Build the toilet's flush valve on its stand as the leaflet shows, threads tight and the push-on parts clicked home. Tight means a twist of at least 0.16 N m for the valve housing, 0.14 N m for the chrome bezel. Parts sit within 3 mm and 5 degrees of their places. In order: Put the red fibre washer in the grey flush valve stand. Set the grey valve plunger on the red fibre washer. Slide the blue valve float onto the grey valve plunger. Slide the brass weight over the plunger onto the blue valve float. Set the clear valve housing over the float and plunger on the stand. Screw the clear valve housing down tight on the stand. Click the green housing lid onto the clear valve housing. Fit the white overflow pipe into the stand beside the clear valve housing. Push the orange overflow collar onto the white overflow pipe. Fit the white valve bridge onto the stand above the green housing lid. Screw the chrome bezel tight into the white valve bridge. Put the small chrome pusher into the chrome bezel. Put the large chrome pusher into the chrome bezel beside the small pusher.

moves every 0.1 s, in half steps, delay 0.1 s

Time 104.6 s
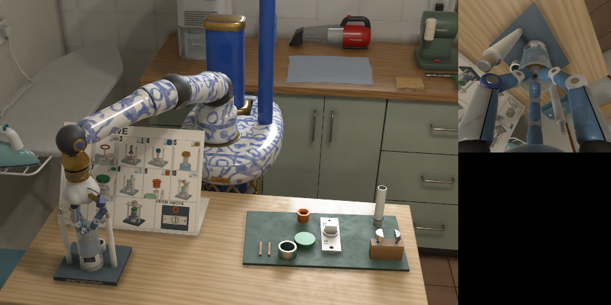C531 R408744564502600500403502475014t500485646i512508647m487508647e463677623

R500506500502602500500i506504502e509512494
R502506498502604500500t500497501m496502502
R502506500502604500500t500499500
R500506500502602498500m495501502
R500506500502602498500i504504502
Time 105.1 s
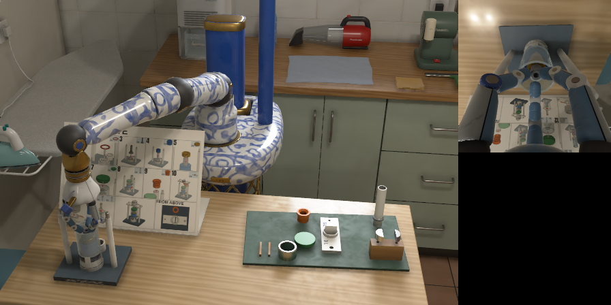C531 R408744564502600500429501571015t500485646i514508647m488508647e465679621

R500506502502604500500e509514492
R502506502502600500500
R502506502502582498500i503504502m494502502
R500506502500558498500m493502502
R500506502500532500500i502504501
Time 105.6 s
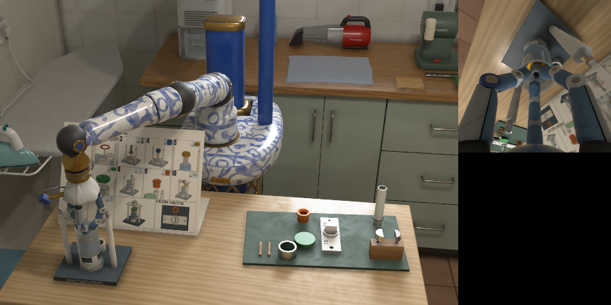C531 R408744564502600500510500600014t500484646i515508647m489506646e466681620

Rm493503502
Rt500501500m493504502
R502506502500502498500
R502504502m492505503
R502496502i502505501m492506503
